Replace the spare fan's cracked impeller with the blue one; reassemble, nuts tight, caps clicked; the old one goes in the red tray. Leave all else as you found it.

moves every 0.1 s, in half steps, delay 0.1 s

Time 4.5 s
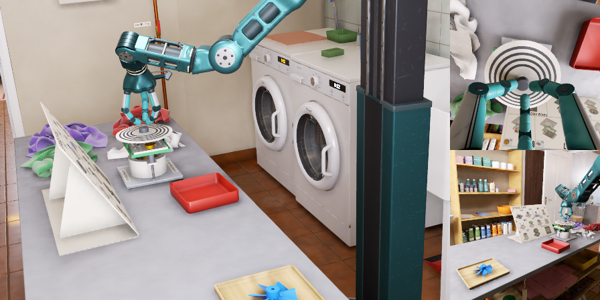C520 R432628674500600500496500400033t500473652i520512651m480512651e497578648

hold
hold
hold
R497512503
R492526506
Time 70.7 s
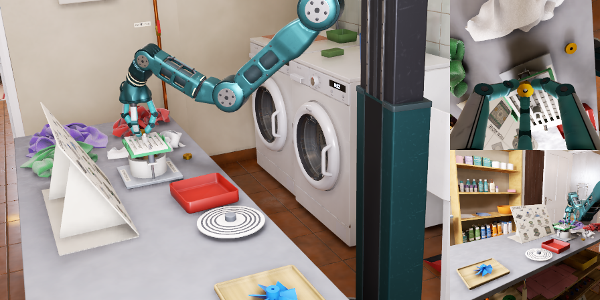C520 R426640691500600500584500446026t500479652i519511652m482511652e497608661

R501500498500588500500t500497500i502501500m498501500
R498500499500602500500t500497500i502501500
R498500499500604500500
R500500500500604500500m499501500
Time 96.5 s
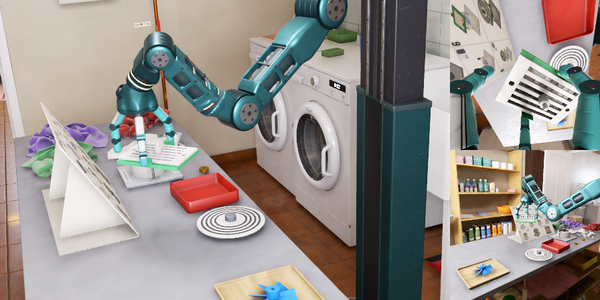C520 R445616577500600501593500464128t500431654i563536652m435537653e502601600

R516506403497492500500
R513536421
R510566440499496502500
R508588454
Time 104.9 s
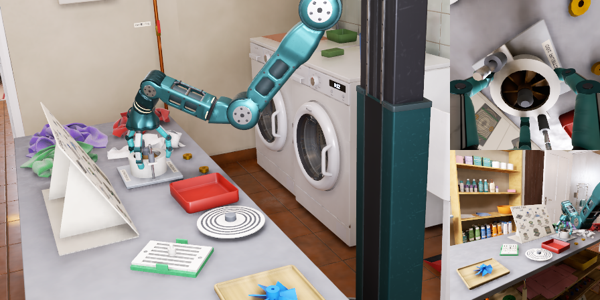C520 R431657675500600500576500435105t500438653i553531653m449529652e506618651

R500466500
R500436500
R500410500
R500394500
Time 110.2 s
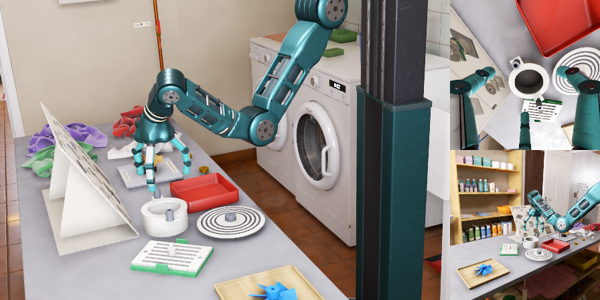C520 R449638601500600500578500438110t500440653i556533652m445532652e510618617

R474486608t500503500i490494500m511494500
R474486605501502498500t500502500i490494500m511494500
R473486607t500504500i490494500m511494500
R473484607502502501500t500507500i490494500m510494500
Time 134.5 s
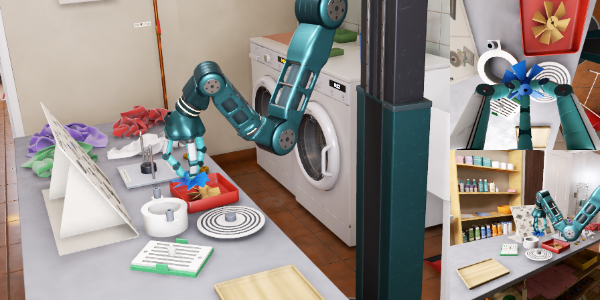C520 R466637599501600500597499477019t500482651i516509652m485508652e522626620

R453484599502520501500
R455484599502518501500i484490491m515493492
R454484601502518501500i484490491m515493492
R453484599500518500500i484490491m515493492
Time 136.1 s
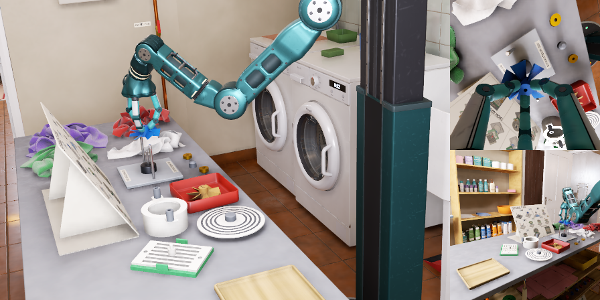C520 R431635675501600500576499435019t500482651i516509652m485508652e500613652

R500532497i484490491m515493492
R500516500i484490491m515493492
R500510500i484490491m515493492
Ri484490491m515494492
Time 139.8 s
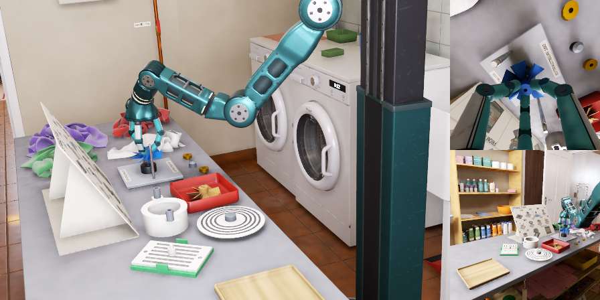C520 R431650675500600500576500435019t500482651i516509652m485509652e504617651

R500510500t501511495i484489491m516495492
R500510500t501511495i484489491m516495492
R500508500t501511495i484489491m516495492
R500508500t501511495i484489491m516495492
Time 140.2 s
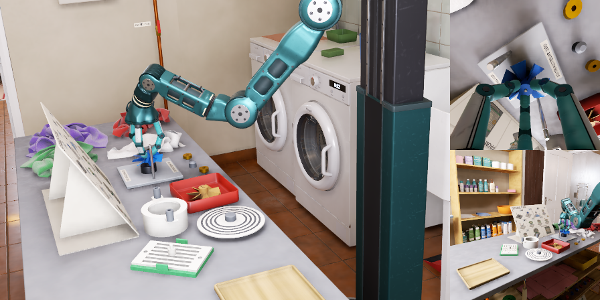C520 R431652675500600501576500435019t500482651i516509652m485509652e505617651

R500510500t501511495i484489491m516495492
R502510501t501511495i484489490m516495492
Rt501511495i484489490m516495492
Rt501510495i484489491m516495492
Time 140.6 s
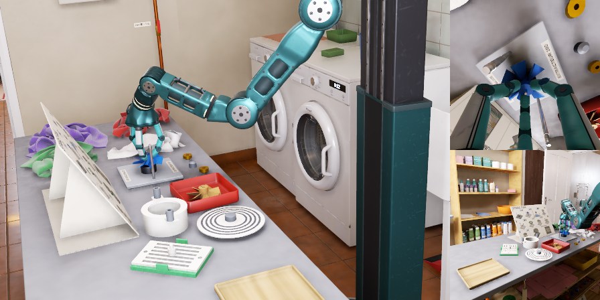C520 R431654675500600501576500435019t500482651i516509652m485508652e505618651

R500504500t501511495i484490491m516495492
Rt501511495i485490491m516495492
Rt501508497i488492494m512496495
R500502500t500503499i496497498m504499498
R500500500t500499500i501500500m499500500
Rt500499500
R500498500t500498500i501501500m499501500
R500486500t500498500i502501500m498501500
R500468500t500495500i504503500m494503500
R500440500t500495500i505503500m494503500
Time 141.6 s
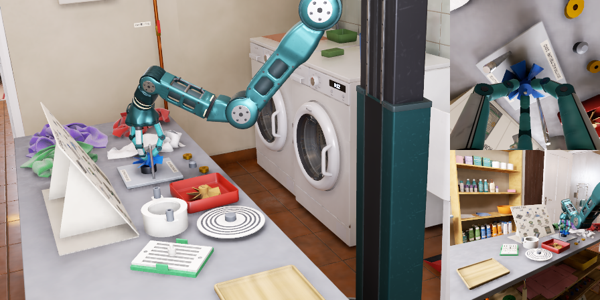C520 R431652675500600501576500435025t500479652i519511652m483510652e504617651

R500418500i503502500
R501418498
R504432501t500499500
R520462507
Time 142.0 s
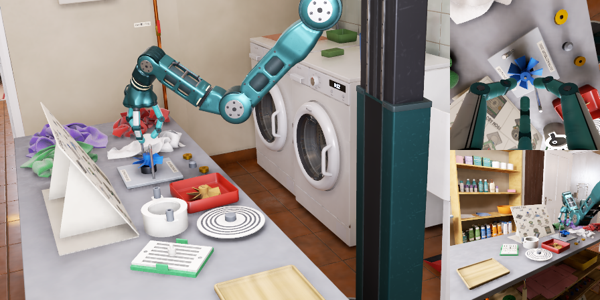C520 R431636675500600501576501435035t500475652i522513652m477513652e499612652

R539492513
R562522517
R579542522
R585554524
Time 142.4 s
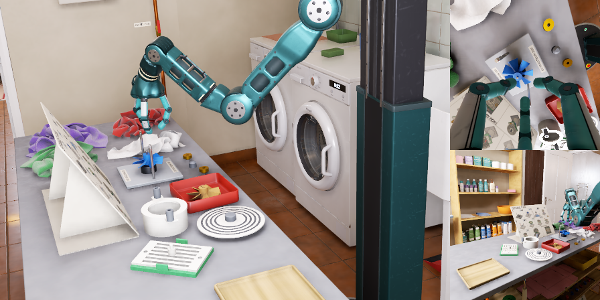C520 R442636678500600501576500435036t500474652i522513652m477513652e508619654

R584560526
R577564522
R568566520
R545560513
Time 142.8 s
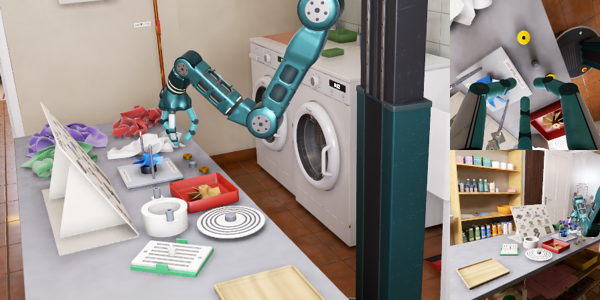C520 R459649683500600500576500435036t500474652i522513652m477513652e526629652

R520550507
R506532502
R500518500
R500510500
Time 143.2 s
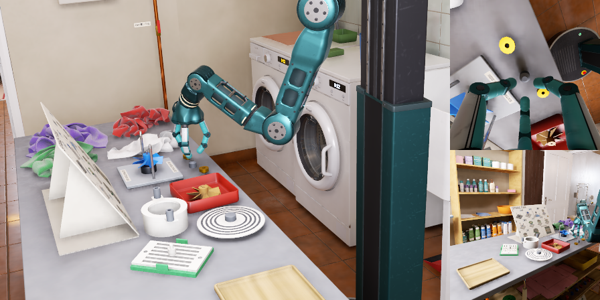C520 R464658685500600500576500435036t500474652i522513652m477513652e531631651

R500506500
hold
hold
hold
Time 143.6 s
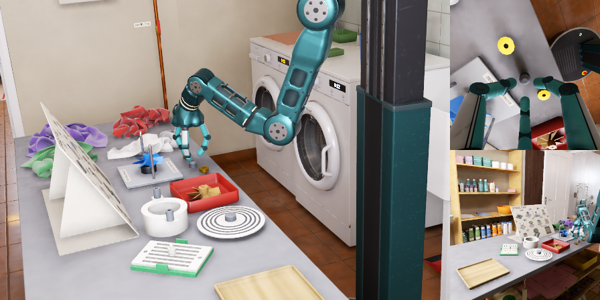C520 R463659685500600501576500435036t500474652i522513652m477513652e531632651

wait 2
R500508503
R500518506
R502528507
R500534506t500502500i498499500m502499500
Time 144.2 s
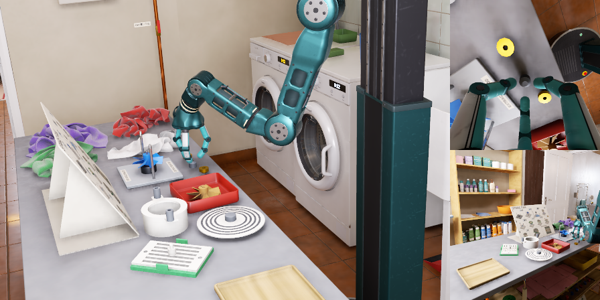C520 R464663686500600500576500435036t500474652i522513652m477513652e532632651

R500530503t500507500i494496500m507496500
R502518501t500511500i490494500m510494500
Rt500508500i493496500m507496500
Rt500505498i493496497m508496496
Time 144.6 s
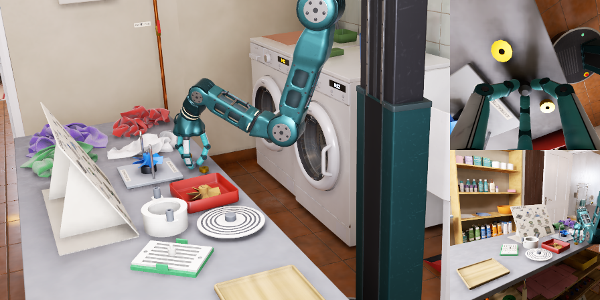C520 R464667686500600500576500435021t500482653i516509653m483510653e534632650

Rt500511494i485491491m516491490
R498502499t500518489i476486483m525486482
Rt500519489i476486483
Rt500518490m524486484
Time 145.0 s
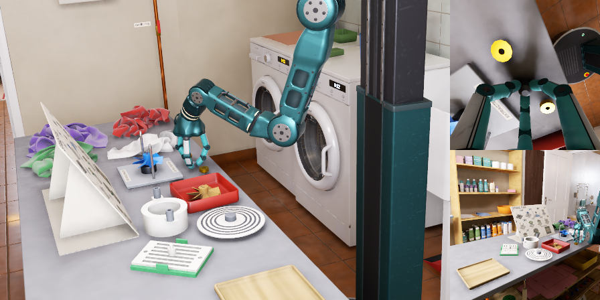C520 R464667686500600500576500435018t500483651i515509651m485509651e534632650

hold
hold
R500486500
R498470499
R487448497
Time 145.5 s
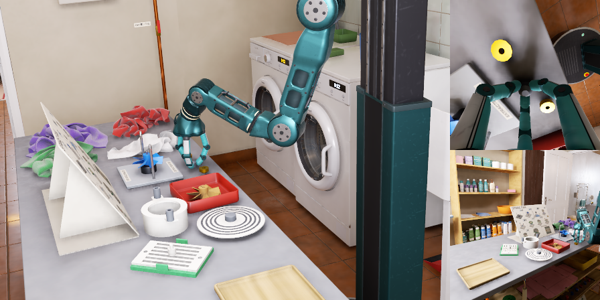C520 R464665686500600501576500435018t500483651i515509651m485509651e533632651

R473430492
R457422486
R443422480
R436424479
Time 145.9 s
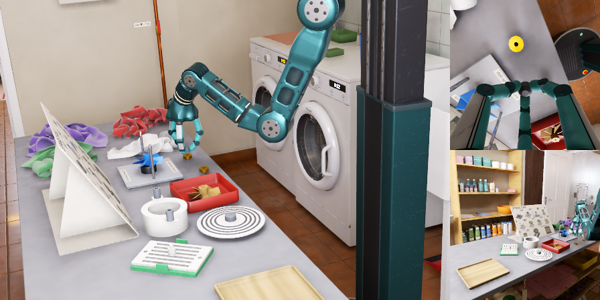C520 R456650684500600501576500435018t500483651i515509651m485509651e520627653

R433428476
R430432476
R429442475
R436468479
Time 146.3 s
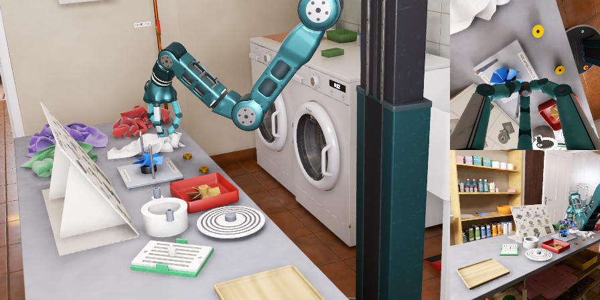C520 R441635679500600501576500435018t500483651i515509651m485509651e504616654

R446496482499500502500
R465532488
R484556494
R496558499
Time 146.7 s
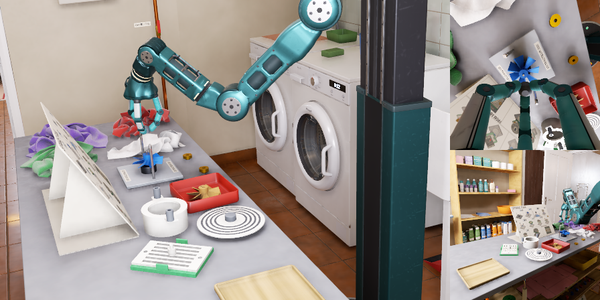C520 R431637675501600500576499435018t500483651i515509651m485509651e501614652

R500544500
R500528500
R500516500
R500508500
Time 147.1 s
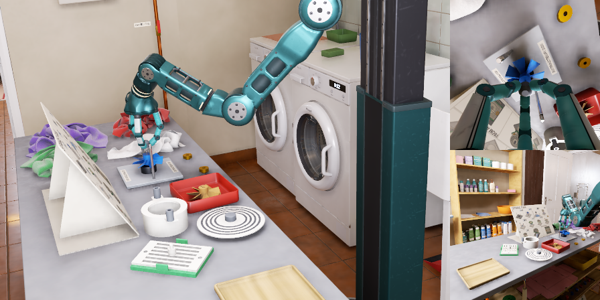C520 R431646675500600500576500435018t500483651i515509651m485509651e503616652

R500506500
hold
hold
hold
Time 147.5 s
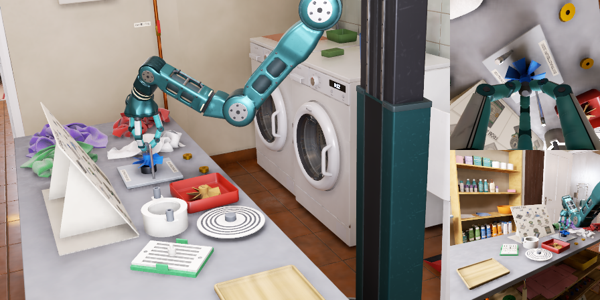C520 R431647675500600500576500435018t500483651i515509651m485509651e503616652

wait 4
R500502500
R502504501
R502506501
R500508500
R500510500
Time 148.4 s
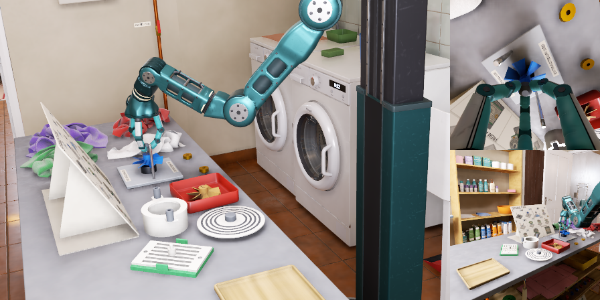C520 R431648675500600500576500435018t500483651i515509651m485509651e504616652

R500512500
R500512500
R500510500
R500510500
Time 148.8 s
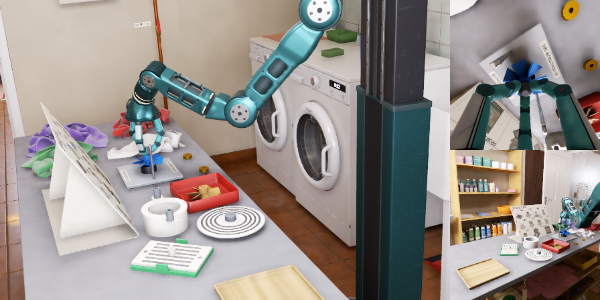C520 R431650675500600500576500435018t500483651i515509651m485509651e505617651

R500512500
R500516500
R500520500
R500520500
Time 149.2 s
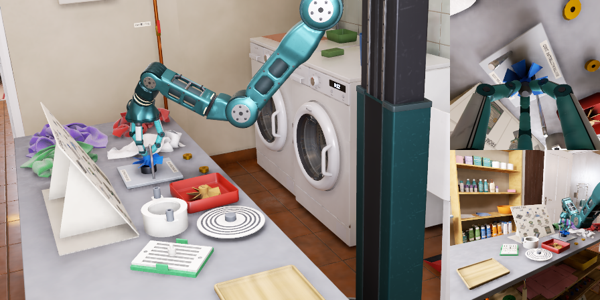C520 R431651675499600500576501435018t500484651i515509651m485509651e505617651

Rm523487485
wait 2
R500510500t500509496i488493494m512493494
R500502500t500500501i499500500m501500500
R500502500t500499500i501500500m499500500
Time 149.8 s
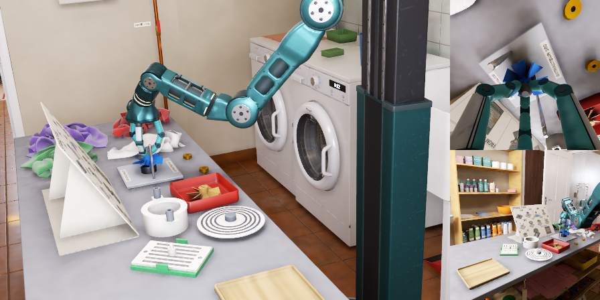C520 R431651675499600500576501435018t500483651i515509651m485509651e505617651

R502500501t500499500i501501500m499501500
R502486501t500498499i501501499m499501499
R500468500t500498500i502501500m498501500
R500440497t500497499
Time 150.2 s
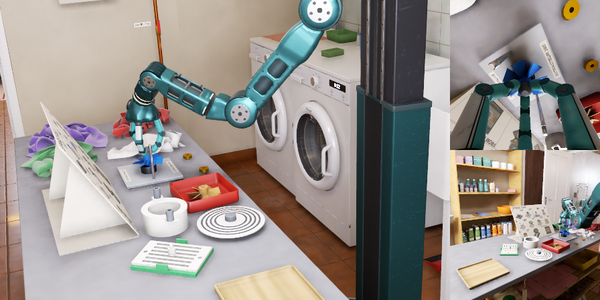C520 R431649675500600500576500435023t500481651i517510651m482510651e504616652

R502422491t500497500i503501500m497502500
R509434468t500491501i508504501m492505501
R515460441t500486501i513507501m487507501
R520484416501498498500t500482501i516509501m484509501
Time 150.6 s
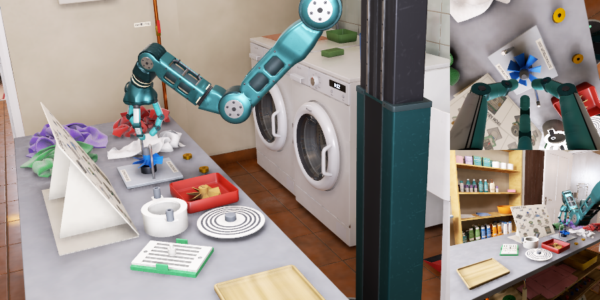C520 R432635671499600500576500435035t500474652i522513651m478513652e500614649

R523500401t500481501i517510501m483510501
R527506393498498499500t500481501i517510501m483510500
R526506392498498499500t500481500i517510500m483510500
R526508395t500481500i517510500m483510500
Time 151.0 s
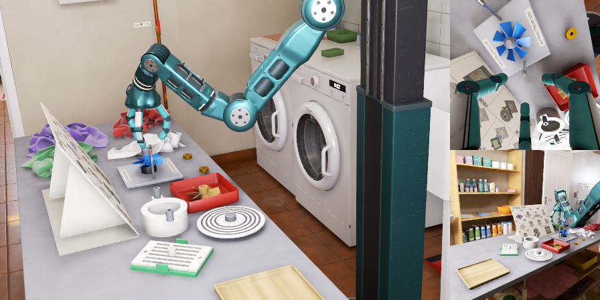C520 R438634649500600500577500436080t500451653i541524653m458524653e504617637

R526508395t500482500i517510500m483510500
R526506395498498499500t500487500
R526506392m493504499
R527506393500498500500
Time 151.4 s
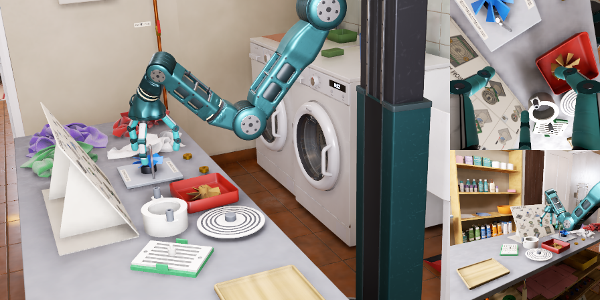C520 R443636626500600500577500436122t500431653i560534653m440535653e508619626

R526506395500498500500
R526506395498498499500
R524508396
R524518406
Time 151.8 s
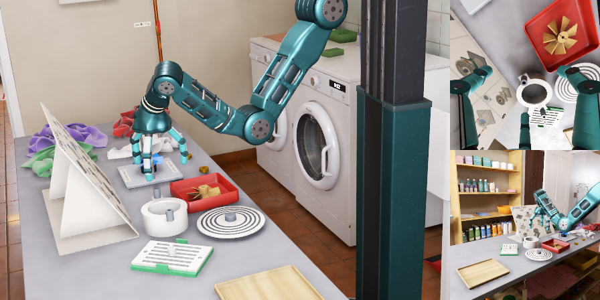C520 R449637602500600500578500438125t500429653i561535653m439535652e511617615

R519526421500498500500
R511534451
R504536480
R501528496
